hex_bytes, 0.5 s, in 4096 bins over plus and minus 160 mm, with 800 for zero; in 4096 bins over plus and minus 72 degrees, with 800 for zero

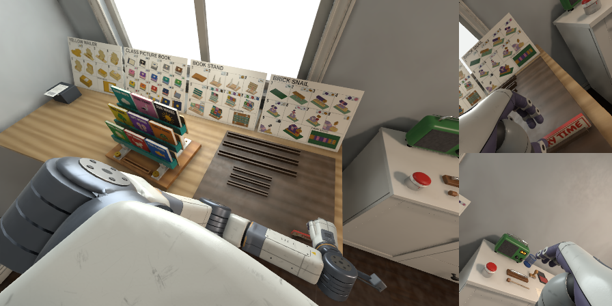R 594 374 47, 32 85 42, 50 -53 68, 96, tips 15 -12 123, 21 106 124, 4 106 125, -13 107 122, -28 104 102. L 302 675 163, 7 98 17, -33 19 -92, 22, tips 15 -28 124, 24 -65 126, 6 -66 125, -10 -40 66, -21 -39 59. Base. Head 37 52. Camera 753, 0 79 61, 100 0 0

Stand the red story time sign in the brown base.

8008008008008008000008008008008008008008008008008008008008008008007F38449447FB7F3802D5B7FE7CC80080084D800800841800800800800800800800800800800800800
